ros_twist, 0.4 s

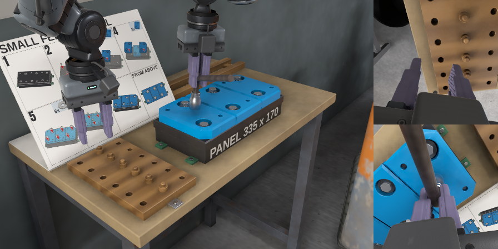R 164 54 151, 2 8 -100, 48 87 8, 13. L 205 315 112, 0 0 -100, -34 -94 0, 40. Base. Camera -400 700 511, 60 -64 -48, -74 -68 -1

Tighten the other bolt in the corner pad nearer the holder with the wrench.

right_twist: {linear: {x: 0.112, y: -0.078, z: -0.004}, angular: {x: 0.20, y: -0.09, z: 0.57}}
right_gripper: {position: 0.000}
left_twist: {linear: {x: 0.000, y: 0.000, z: 0.000}, angular: {x: 0.00, y: 0.00, z: 0.00}}
left_gripper: {position: 0.040}
cmd_vel: {linear: {x: 0.000, y: 0.000}, angular: {z: 0.000}}
